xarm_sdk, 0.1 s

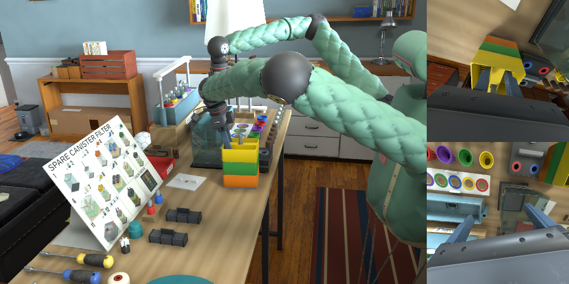R 640 -476 247, 0 0 -100, 0 100 0, 110. L 639 -231 154, -25 7 -97, -25 -97 0, 31. Base. Camera 755 1066 717, -4 -92 -39, -100 7 -5
right.set_servo_cartesian([640.0, -475.8, 247.2, 179.9, -0.1, -180.0])
right.set_gripper_position(850)
left.set_servo_cartesian([638.7, -231.0, 154.3, -179.9, 14.9, -14.4])
left.set_gripper_position(240)
base.move(0.0, 0.0, 0.0)

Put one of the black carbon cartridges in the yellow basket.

right.set_servo_cartesian([640.2, -475.8, 247.2, 179.9, 0.0, -180.0])
left.set_servo_cartesian([639.0, -230.2, 158.3, -179.9, 15.0, -14.4])
